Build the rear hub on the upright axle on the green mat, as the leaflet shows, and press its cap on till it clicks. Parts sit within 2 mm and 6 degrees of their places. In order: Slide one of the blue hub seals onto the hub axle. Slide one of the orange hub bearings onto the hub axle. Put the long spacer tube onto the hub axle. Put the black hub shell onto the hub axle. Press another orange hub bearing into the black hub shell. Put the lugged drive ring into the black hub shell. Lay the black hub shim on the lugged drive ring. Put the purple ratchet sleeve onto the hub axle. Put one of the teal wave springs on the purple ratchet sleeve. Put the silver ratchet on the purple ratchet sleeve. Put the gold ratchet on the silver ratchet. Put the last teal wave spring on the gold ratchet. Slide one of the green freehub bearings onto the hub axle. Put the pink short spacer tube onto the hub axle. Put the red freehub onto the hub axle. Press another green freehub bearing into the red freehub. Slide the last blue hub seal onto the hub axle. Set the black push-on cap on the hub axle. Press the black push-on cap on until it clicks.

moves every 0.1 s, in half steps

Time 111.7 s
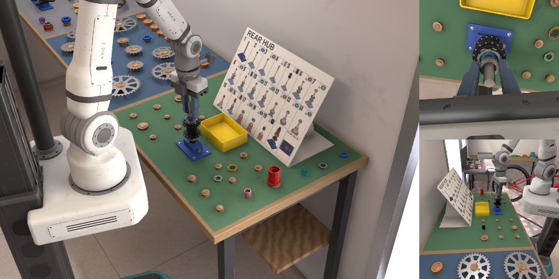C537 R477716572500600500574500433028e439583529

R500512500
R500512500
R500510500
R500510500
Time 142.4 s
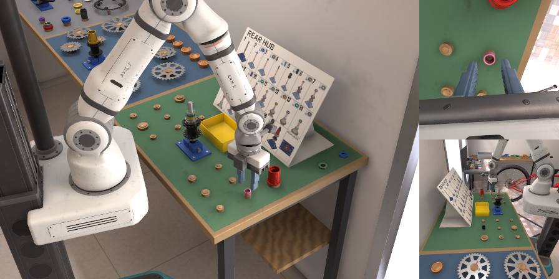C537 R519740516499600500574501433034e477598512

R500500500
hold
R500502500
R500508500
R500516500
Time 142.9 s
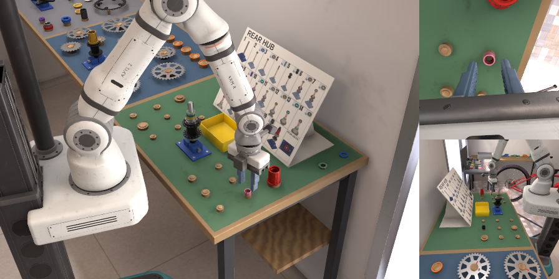C537 R519741516500600500574500433034e478598512

R500526502
R500530502
R500528500
R500520498
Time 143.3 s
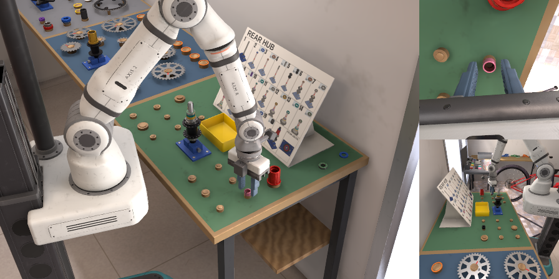C537 R519746517500600500574500433034e482602513

R500512498
R500504500
hold
R498498500500502500481
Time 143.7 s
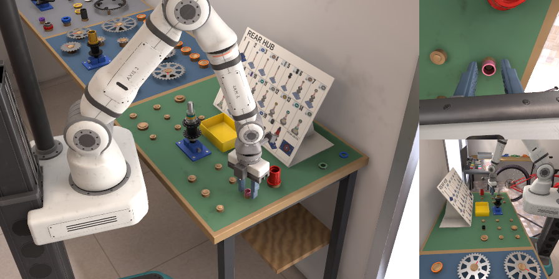C537 R519748516500600500574500433034e484603513

hold
R500500500500500500500
hold
hold
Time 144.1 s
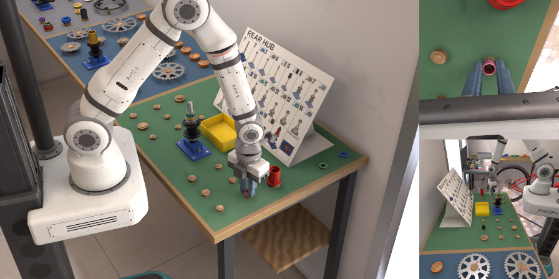C537 R519748517500600500574500432019e484603513

hold
R500498500
R500486500
R497470505
R483452521
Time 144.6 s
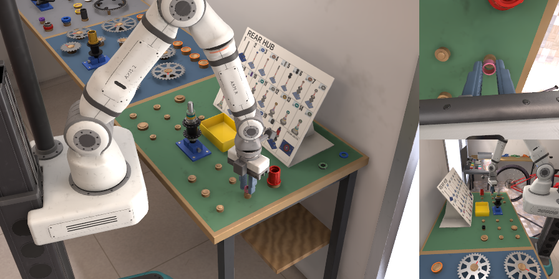C537 R518744517500600500574500432018e481601513

R469438541
R457432558
R449434568
R444436574
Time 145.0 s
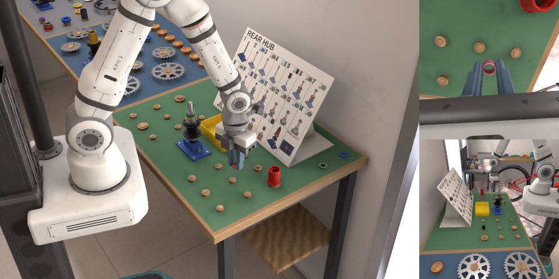C537 R509730530500600500574500432018e466591517

R445434576
R444434574
R444434574
R444436574
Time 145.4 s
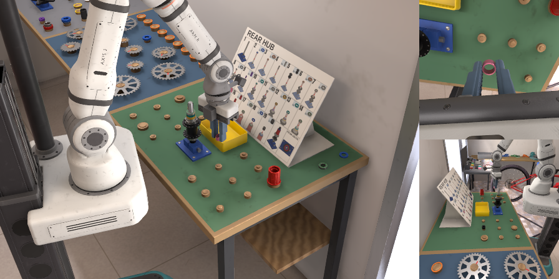C537 R499718543500600500574500433018e448584520

R445436576
R445438576
R445442578
R444456580
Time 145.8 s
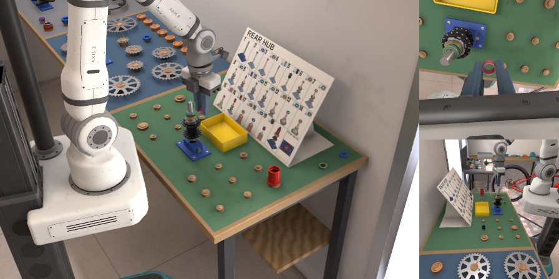C537 R486704561500600500574500433018e434581519

R445474578
R457490560
R473502540
R488504519
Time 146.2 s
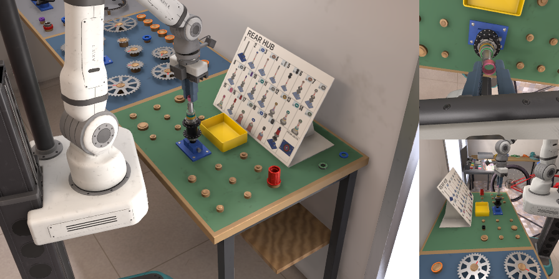C537 R478702571500600500574500433018e431580521

hold
R500500500
hold
R500500500
hold
